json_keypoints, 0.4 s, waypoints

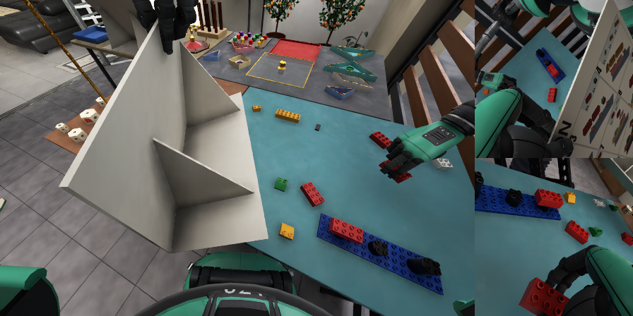R 406 -415 846, 1 -1 -100, -41 91 -1, 26, tips 15 24 124, 24 65 126, 6 65 125, -10 41 57, -22 41 52. L 400 107 1150, 8 15 -99, 47 87 17, 0, tips 25 -41 124, 23 -54 127, 5 -43 120, -10 -43 56, -22 -42 51. Base. Head 3 44. Camera 162 4 1225, 57 4 -82, 5 -100 -1
{"right": {"points": [404.8, -413.3, 965.7, 415.3, -435.5, 846.1, 396.8, -393.7, 845.4], "thumb": [15.3, 24.5, 124.4], "index": [23.7, 65.0, 125.5], "middle": [6.2, 65.3, 125.1], "ring": [-9.7, 41.0, 57.2], "little": [-21.5, 40.6, 52.1]}, "left": {"points": [390.3, 88.9, 1268.5, 404.9, 115.7, 1152.0, 395.5, 98.3, 1148.6], "thumb": [24.9, -40.8, 124.0], "index": [23.5, -53.6, 126.6], "middle": [5.5, -42.7, 119.9], "ring": [-10.5, -43.4, 55.7], "little": [-22.0, -41.5, 51.2]}, "base": [0.0, 0.0, 0.000], "head": [0.052, 0.768]}

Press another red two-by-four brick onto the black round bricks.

{"right": {"points": [324.5, -388.7, 975.8, 334.9, -400.2, 855.8, 314.4, -377.1, 855.7], "thumb": [18.2, 54.0, 114.0], "index": [21.6, 50.1, 120.6], "middle": [5.4, 51.5, 119.6], "ring": [-10.7, 42.6, 55.8], "little": [-21.2, 40.6, 52.1]}, "left": {"points": [390.0, 88.3, 1269.5, 404.4, 115.3, 1153.0, 395.2, 97.9, 1149.6], "thumb": [8.0, -67.0, 110.7], "index": [20.6, -39.6, 121.6], "middle": [4.1, -33.8, 113.2], "ring": [-10.3, -42.9, 55.8], "little": [-21.2, -40.6, 52.0]}, "base": [0.0, 0.1, 0.000]}
